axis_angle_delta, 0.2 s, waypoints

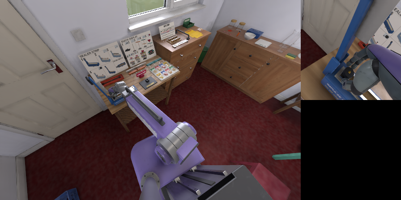R 634 217 85, -1 11 -99, 89 46 4, 33, tips 15 23 122, 24 71 123, 6 73 123, -8 31 75, -17 31 66. Base. Camera 19 142 831, 49 -23 -84, -43 -90 0

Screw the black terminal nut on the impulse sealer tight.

position: 0.1 0.1 0.1; rotation: 0.05 0.00 1.00 21.0; gripper: 2.4; thumb: 0.0 0.6 0.0; index: 0.0 -0.5 0.0; middle: 0.0 -0.4 0.0; ring: -0.1 0.1 0.3; little: -0.1 0.2 0.5
base: 0.0 -0.1 0.0
